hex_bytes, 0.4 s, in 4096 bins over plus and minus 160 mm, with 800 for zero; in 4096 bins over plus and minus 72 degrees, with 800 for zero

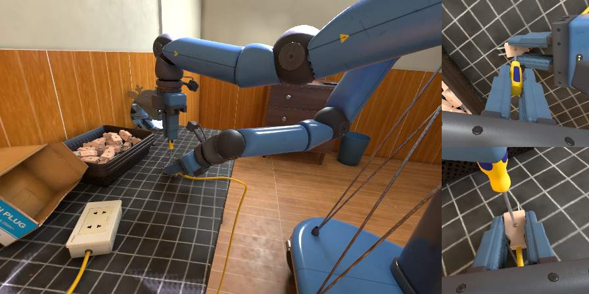R -123 339 584, -72 57 38, 46 -1 89, 25. L -129 229 588, 0 100 0, 66 0 -75, 15. Camera 879, 3 40 91, 100 -7 0

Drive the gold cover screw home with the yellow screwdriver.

800801801800800800FEE8018008008037F4DBAFF3
